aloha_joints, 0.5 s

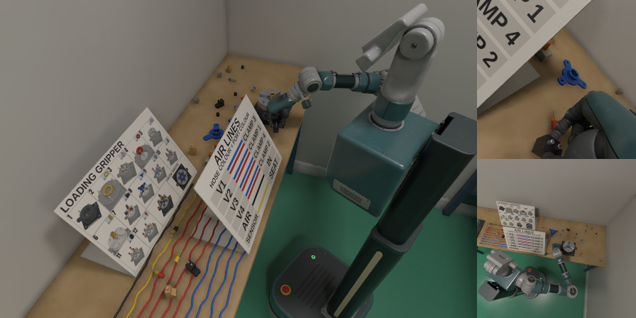R joints 44 62 -50 127 62 -65 16, 452 -130 76, 0 -1 -100, 75 67 -1, 7, tips 15 30 124, 16 60 125, 7 44 69, -10 40 61, -21 39 55. Torso joints 658. Base. Camera -91 647 884, 47 -49 -73, -72 -69 0
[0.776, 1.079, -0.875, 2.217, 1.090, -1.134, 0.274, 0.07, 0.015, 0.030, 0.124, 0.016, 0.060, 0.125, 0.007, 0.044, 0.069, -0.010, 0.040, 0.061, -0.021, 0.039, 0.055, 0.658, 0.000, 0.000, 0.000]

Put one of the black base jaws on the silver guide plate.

[1.045, 1.001, -0.832, 1.884, 1.431, -1.428, -0.142, 0.00, 0.016, 0.042, 0.121, 0.018, 0.050, 0.122, 0.007, 0.044, 0.064, -0.010, 0.041, 0.058, -0.021, 0.041, 0.052, 0.658, 0.000, 0.000, 0.000]
